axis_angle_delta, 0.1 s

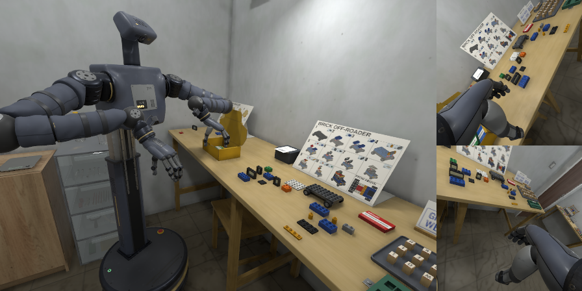R 415 -162 148, 0 0 -100, 95 31 0, 78, tips 15 0 124, 21 93 126, 4 93 126, -13 94 122, -28 95 107. L 390 190 161, 0 -1 -100, -86 -51 0, 84, tips 15 3 124, 21 -96 125, 4 -96 125, -13 -97 121, -28 -97 106. Base. Camera 913 -610 477, -51 80 -32, 84 54 3

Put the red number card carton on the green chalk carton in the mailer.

right position: 0.0 0.0 0.0; rotation: -0.97 0.17 -0.20 0.1; gripper: 7.8; thumb: 0.0 0.0 0.0; index: 0.0 -0.1 0.0; ring: 0.0 0.0 0.0; little: 0.0 0.0 0.0
left position: 0.0 0.0 0.0; rotation: -0.79 -0.60 -0.09 0.1; gripper: 8.4; thumb: 0.0 0.0 0.0; index: 0.0 0.0 0.0; middle: 0.0 0.0 0.0; ring: 0.0 0.0 0.0; little: 0.0 0.1 0.0
base: -0.1 0.0 -3.3
